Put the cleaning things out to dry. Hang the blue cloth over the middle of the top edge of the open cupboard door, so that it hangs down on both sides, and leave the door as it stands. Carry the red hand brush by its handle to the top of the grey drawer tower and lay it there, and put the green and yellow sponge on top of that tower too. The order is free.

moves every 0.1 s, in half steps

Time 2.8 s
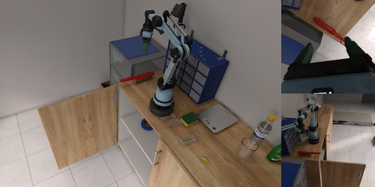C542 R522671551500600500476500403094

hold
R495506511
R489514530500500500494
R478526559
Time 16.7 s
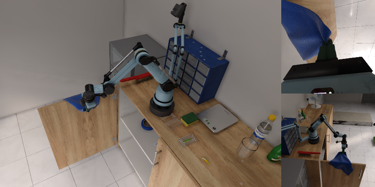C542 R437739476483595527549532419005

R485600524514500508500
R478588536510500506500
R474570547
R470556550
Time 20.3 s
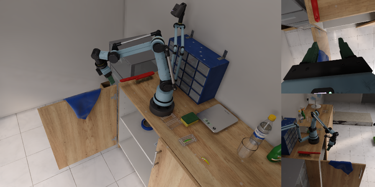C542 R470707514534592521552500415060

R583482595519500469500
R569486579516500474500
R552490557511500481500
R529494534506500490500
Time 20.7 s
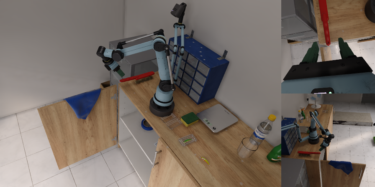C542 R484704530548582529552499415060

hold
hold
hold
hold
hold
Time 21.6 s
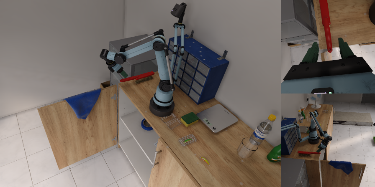C542 R489712534550581530552500415060

R538576523
R534574521500502500500
R529562518
R524552515
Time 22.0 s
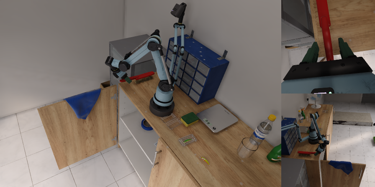C542 R496725538551581530551500414060

R515538509
R510528506
R505514503
hold
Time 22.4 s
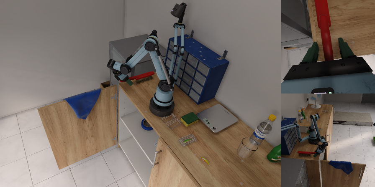C542 R498730539551581530551500414060

R500500500
R500500500500500500460
R500500500500500500460
R500500500500500500460
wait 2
R500500500500500500460
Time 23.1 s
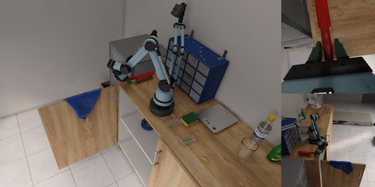C542 R498730539551581530551500414032

R500500500500500500468
hold
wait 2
R495478497
R490452494
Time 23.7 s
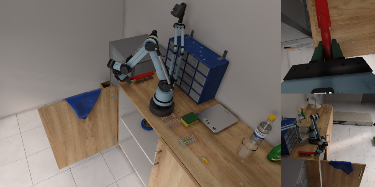C542 R498729539550581530551500414026

R482418487
R477398477502500501500
R468400452501502503500
R461416429499506506500
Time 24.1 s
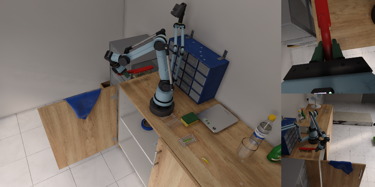C542 R493712534549582529551500414026

R456442407496506507500
R453460396495508509500
R453470389494508510500
R453472389494508510500
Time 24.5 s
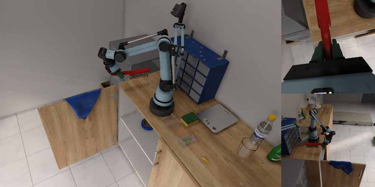C542 R484702514545586524546501411026

R453472389494506510500
R451472388494508510500
R455474386494508510500
R462474386492506509500
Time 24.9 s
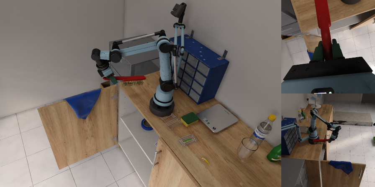C542 R475696493539590518541500409026

R475474379490506505500
R490474377487506502500
R509476377485504498500
R526478380483500494500
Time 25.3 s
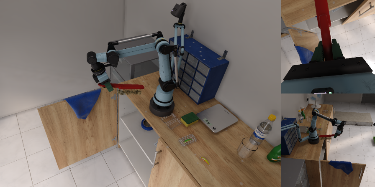C542 R473691469537593509538494408026

R546480383480498490500
R561482388479498485500
R573486395478498482500
R581486397476496481500
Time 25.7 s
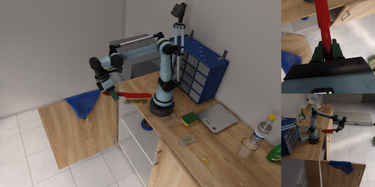C542 R484688447543590497538479410026

R587486403475494480500
R590486410476496478500
R601486419477498477500
R608486430477498477500
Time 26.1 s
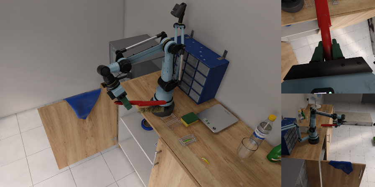C542 R502685430555582485536461415026

R616486449478498475500
R620486465479500473500
R623488486482502472500
R627490502483504473500
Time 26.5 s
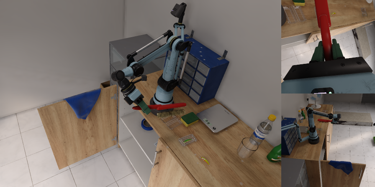C542 R525682422567570474528444422026

R624490515486504473500
R621490517486504473500
R601492515488504477500
R574494512492502483500
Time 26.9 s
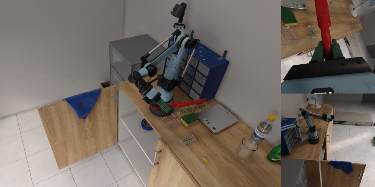C542 R548681425575556466516434427026

R540496508
R515498502499500495500
hold
hold
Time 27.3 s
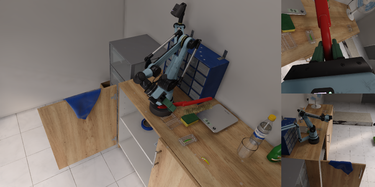C542 R553680426577553464513432428026

R500498500499500497500
hold
R500500500500500496500
hold
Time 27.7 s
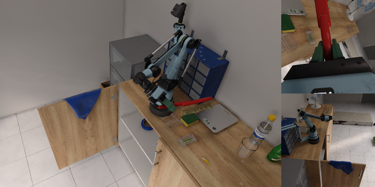C542 R553680426578552464512431428026

hold
hold
R490514497496496502500
R477532491490492508500
R459554482484488514500
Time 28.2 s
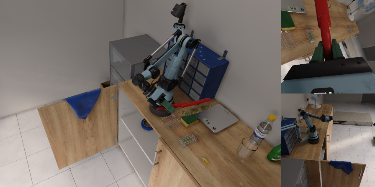C542 R551683425577553465516430431026

R448568478482484517500
R443578475480482521500
R443578475479482520500
R443580475479482520500
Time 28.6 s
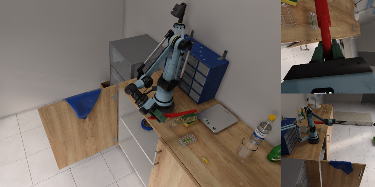C542 R542696421574558466532425442026

R446578477481482519500
R462578482486488515500
R479570488493494508500
R494556491
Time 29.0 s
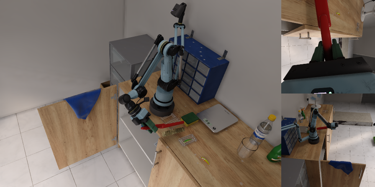C542 R533713417570562466546423456026

R500540496
R506520490
R511506481
R519498469
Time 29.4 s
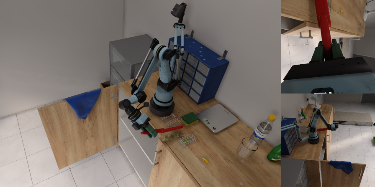C542 R534719414570563466547424456026

R523498462
R522498464
R516494474
R509478496
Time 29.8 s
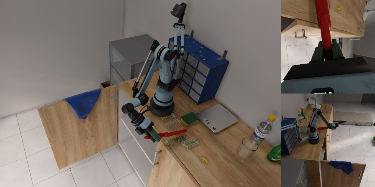C542 R538718408570563466547424456026

R506458520
R509442555503496502500
R518440581509492505500
R530454605511488509500
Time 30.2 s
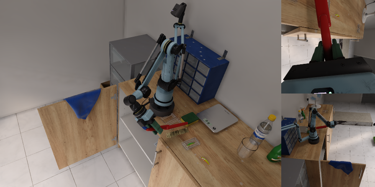C542 R540709417569565469550426455026

R538472614514486511500
R542486617516484512500
R541494614516484512500
R533520595512488507500
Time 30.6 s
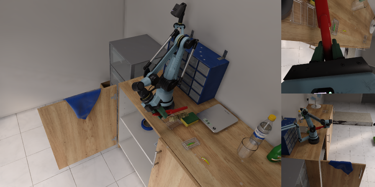C542 R547705439565574482561435455026

R525550567508494502500
R515556537
R507544516
R505524496501500498500
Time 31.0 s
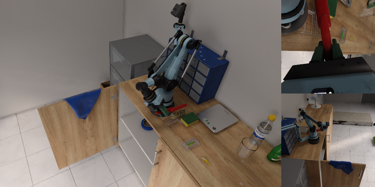C542 R551714448565575486563437454026

R509510482499502497500
R515502467498506496500
R520500459497510493500
R521500461497510493500
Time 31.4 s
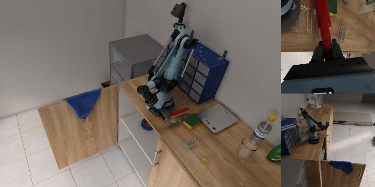C542 R553716443565574483560436453026

R516500470497508493500
R506494487
R496486502
R495458504
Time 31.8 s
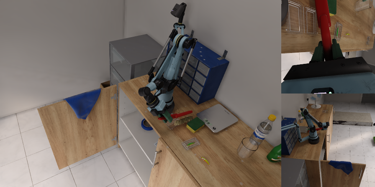C542 R555715439566572479557433452026

R499434495499502497500
R503438476490506494500
R505466461481512489500
R507502458483512490500
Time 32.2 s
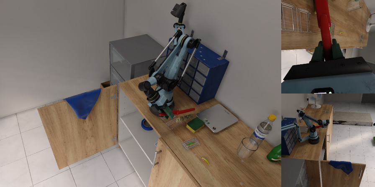C542 R555705435567569472554429454026

R509526466
R509536482
R505534491
R503522499
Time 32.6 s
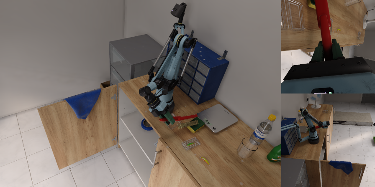C542 R557711431568566468551426456026

R500510500
hold
hold
hold
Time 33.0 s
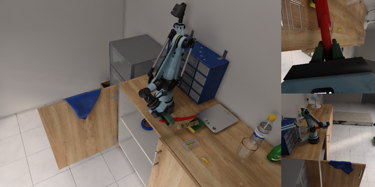C542 R557712431568566468551426455026

R490500497
R477502491
R461500483
R450500479
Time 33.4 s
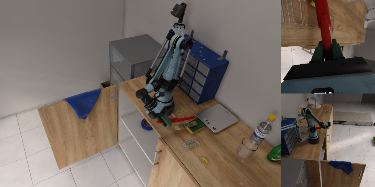C542 R552713429568566468551426455026

R442498472
R438500467
R434500462
R435500461
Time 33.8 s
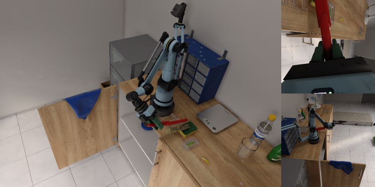C542 R541713423568566468551426456026

R435498461
R435498461
R434500462
R437500462
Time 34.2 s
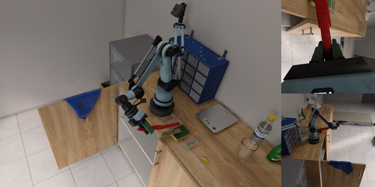C542 R527713414568566468551426456026

R435500461
R435500461
R432500461499502502500
R436500470499504502500
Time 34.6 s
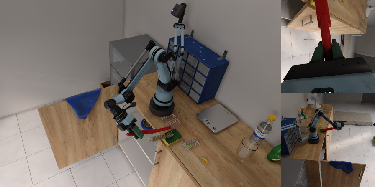C542 R514713407568566468551426456026

R446498500500512500500
R456498534500520500500
R469498558500526500500
R476500567500528500500
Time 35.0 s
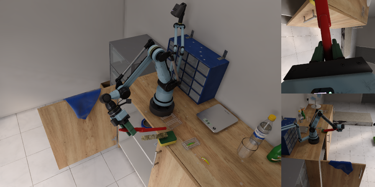C542 R506712413562566458544426449026

R479500569503528499500
R477500568503526499500
R476500570503526499500
R477500568501526498500
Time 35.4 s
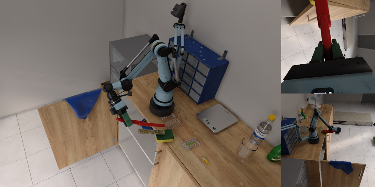C542 R501713425554566448535426442026

R482500557501522498500
R487496541501516498500
R494480522
R499460509501504498500
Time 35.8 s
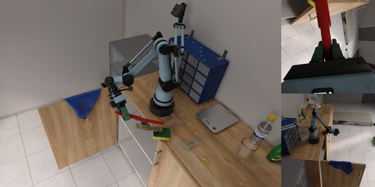C542 R499710434548566443528427438026

R512438500505506491500
R524426498508510484500
R533428499512514477500
R538438500514516473500
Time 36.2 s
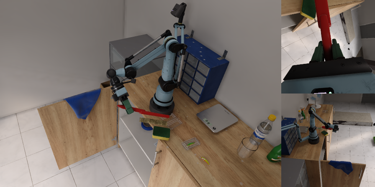C542 R503697434550565443515429432026

R539446498515518472500
R536448498514516473500
R532456498511514478500
R523468500508510484500
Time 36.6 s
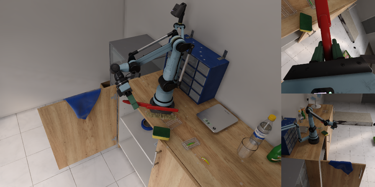C542 R510688434554562443497434425026

R514482499505506489500
hold
hold
hold
R481502507503496502500
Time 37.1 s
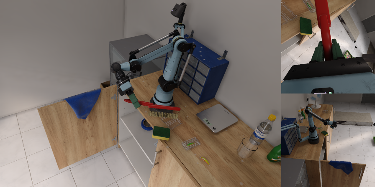C542 R511687434555561443494435424026

R463506515512494507500
R437512523521492512500
R424516529527490517500
R412518533532488520500
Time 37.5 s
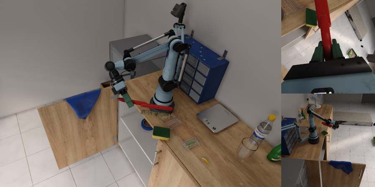C542 R500689438552572454503445417026

R411516535533488522500
R410516537533490522500
R410516541531490521500
R413516548532488520500
